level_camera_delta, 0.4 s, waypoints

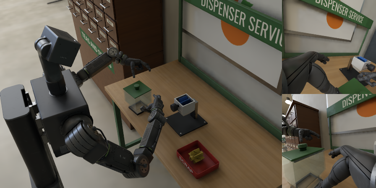R -24 1077 1264, -46 57 68, 60 -36 71, 81, tips 13 -11 103, 20 89 104, 5 89 106, -8 34 55, -18 33 49. L -63 997 1440, 42 57 -71, -90 14 -41, 81, tips 12 11 103, 20 -89 104, 5 -89 105, -9 -34 55, -18 -32 50. Base. Camera 1945, -4 62 78, 100 7 0

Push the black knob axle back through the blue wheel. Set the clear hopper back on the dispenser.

R496501505498509538499t500500500i500500500m500499499r500500499l501500499 L470518511470485507500t500500501i500500500m500500500r500500499l501500500 B500500500
